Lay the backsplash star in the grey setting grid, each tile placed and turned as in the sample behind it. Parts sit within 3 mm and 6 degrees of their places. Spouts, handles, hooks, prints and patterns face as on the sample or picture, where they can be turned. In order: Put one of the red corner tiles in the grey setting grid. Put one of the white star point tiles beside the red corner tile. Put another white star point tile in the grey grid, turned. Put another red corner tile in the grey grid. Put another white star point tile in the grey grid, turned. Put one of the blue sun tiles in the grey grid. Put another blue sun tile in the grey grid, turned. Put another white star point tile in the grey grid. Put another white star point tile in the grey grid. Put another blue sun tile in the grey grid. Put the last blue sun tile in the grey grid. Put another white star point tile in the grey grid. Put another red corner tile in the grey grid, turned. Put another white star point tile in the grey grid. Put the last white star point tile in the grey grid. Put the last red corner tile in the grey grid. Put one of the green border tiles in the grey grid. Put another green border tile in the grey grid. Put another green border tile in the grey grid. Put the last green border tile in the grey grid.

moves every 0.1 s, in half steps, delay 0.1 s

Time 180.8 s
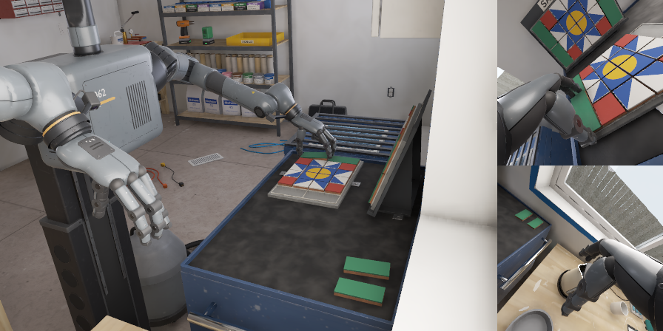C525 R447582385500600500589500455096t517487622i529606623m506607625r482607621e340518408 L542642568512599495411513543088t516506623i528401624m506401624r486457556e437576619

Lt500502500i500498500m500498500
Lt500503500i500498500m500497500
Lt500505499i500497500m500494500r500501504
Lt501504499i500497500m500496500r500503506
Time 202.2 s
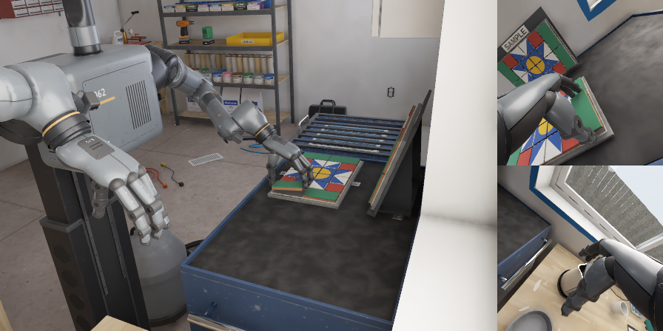C525 R447582384500600500589500455096t517487622i529606623m506607625r482607621e340517408 L516640515508599488411513543086t517504623i528402624m506401624r486457556e447592612

L498508502
L498504502500502500500
L496500503502502500500
L496500503504502497500
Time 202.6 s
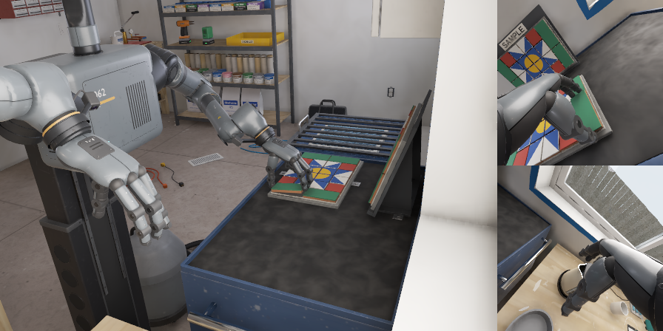C525 R447582384500600500589500455096t517487622i529606623m506607625r482607621e340517408 L516642516508599488411513544086t517504623i528402624m506401624r486457556e446592612

L498500500504500497500
L500502500504498497500
hold
L500500500502500500500t500489501
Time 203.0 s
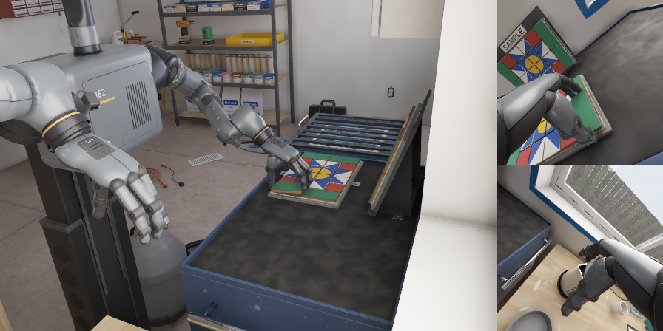C525 R447582384500600500589500455096t517487622i529606623m506607625r482607621e340517408 L516642516510599491411513544086t518504623i528401624m506401624r486457556e446592611

hold
hold
L498500500t500492501i500505501m500503500
Lt500497500i500502500m500501500
Lt500501500i500499500m500499500
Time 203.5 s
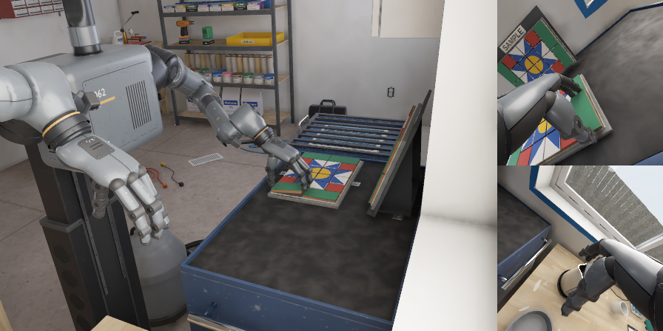C525 R447582384500600500589500455096t517487622i529606623m506607625r482607621e340517408 L516642516510599491411513544087t517504623i528401624m506400624r486457556e447593611

Lt500502500i500499500m500499500
Lt500503500i500499500m500499500
Lt500503500i500498500m500498500
Lt500506499i500496500m500495500r500501502
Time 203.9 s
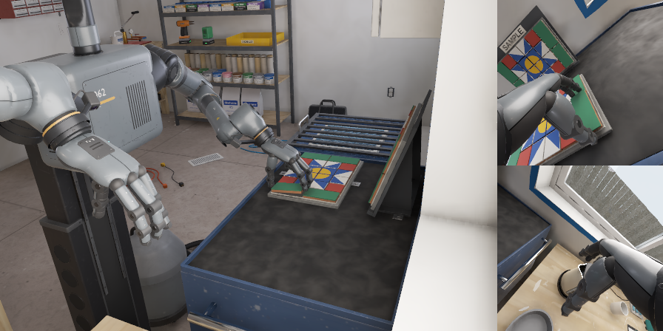C525 R447582384500600500589500455096t517487622i529606623m506607625r482607621e340517408 L516642516510599491411513544091t517506623i529399624m506398624r486457556e447593611

Lt500506499i500496500m500494500r500501505
Lt500504499m500497500r500501506
Lt500501500r500501505
Lm500501500r500501505
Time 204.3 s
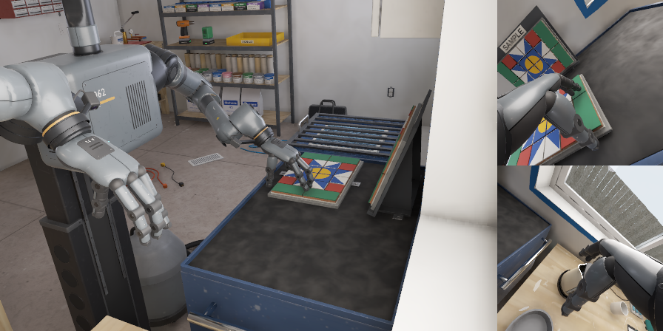C525 R447582385500600500589500455096t517487622i529606623m506607625r482607621e340517408 L516642516510599491411513544096t517512622i529394624m506393624r487458561e447593611

Li500501500r500501504
Lr500501504
hold
hold
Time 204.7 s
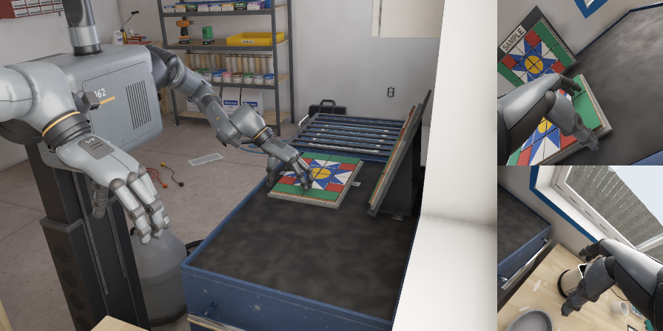C525 R447582384500600500589500455096t517487622i529606623m506607625r482607621e340517408 L516642516510599491411513544096t517512622i529396624m506394624r487460566e447593611

L500492500
L500482498
L499470496e517482504
L501462490502500502500e520494499
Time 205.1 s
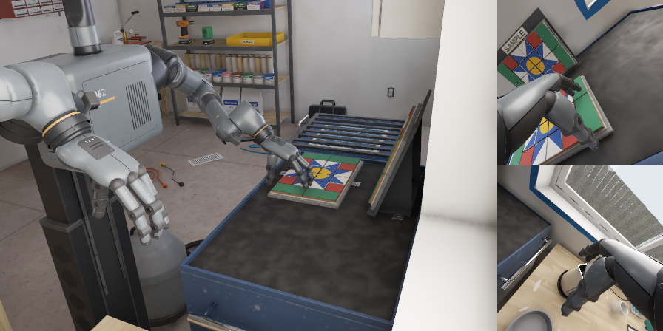C525 R447582385500600500589500455096t517487622i529606623m506607625r482607621e340517408 L516639516510599491411513544096t517512622i529395624m506394624r487460567e447592611

L502466486e483568464
L499476482503500504500e449630425
L497482478503500504500e445632401
L495482477503500504500e471590413
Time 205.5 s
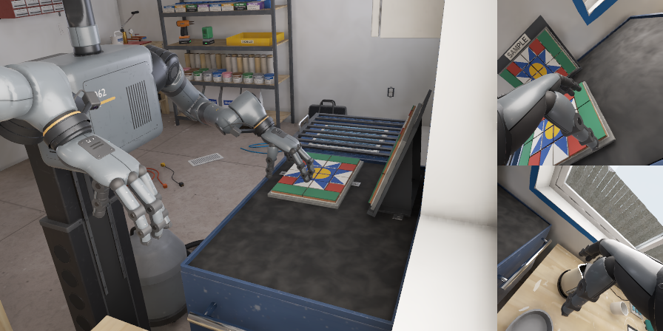C525 R447582385500600500589500455096t517487622i529606623m506607625r482607621e340518408 L516633512508599493411510545096t517512622i529395624m506394624r487460567e444605604

L497482476e500548443
L499482478502500502500e519524463
L498476460505500503500e550518458
L496464434505500507500
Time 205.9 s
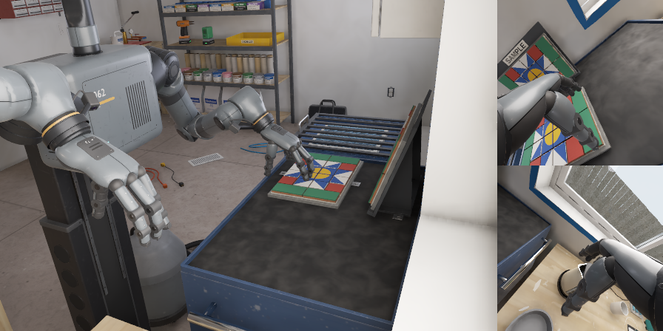C525 R447582384500600500589500455096t517487622i529606623m506607625r482607621e340518408 L515629507506600495411508545096t517512622i529395624m506394624r487460567e442618590

L495462424505500507500
L495466428507500505500
L496474446505500505500
L497480466
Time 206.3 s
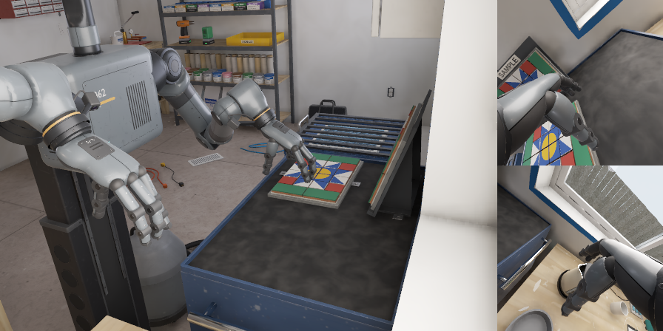C525 R447582384500600500589500455096t517487622i529606623m506607625r482607621e340518408 L514621491502600499411502545096t517512622i529395624m506394624r487460567e459621575

L498490484500500502500
hold
hold
L500500500
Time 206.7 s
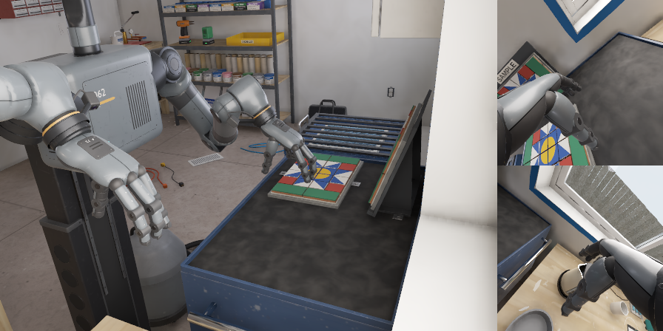C525 R447582385500600500589500455096t517487622i529606623m506607625r482607621e340518408 L513619488500600500411500545096t517512622i529395624m506394624r487460567e464621570

hold
hold
hold
hold
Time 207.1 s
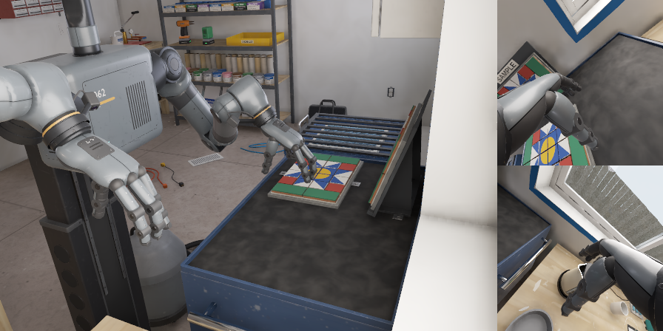C525 R447582384500600500589500455096t517487622i529606623m506607625r482607621e340518408 L513619488500600500411500545096t517512622i529395624m506394624r487460567e464621570

hold
hold
hold
hold
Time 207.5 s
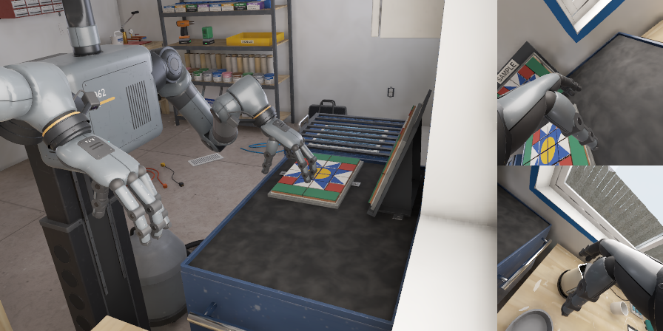C525 R447582384500600500589500455096t517487622i529606623m506607625r482607621e340518408 L513619488500600500411500545096t517512622i529395624m506394624r487460567e464621570

hold
hold
hold
hold
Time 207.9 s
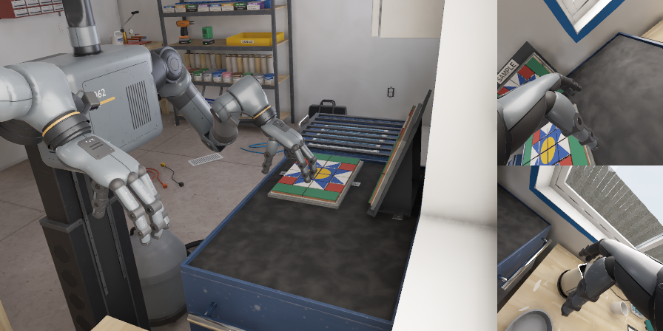C525 R447582384500600500589500455096t517487622i529606623m506607625r482607621e340518408 L513619488500600500411500545096t517512622i529395624m506394624r487460567e464621570

done
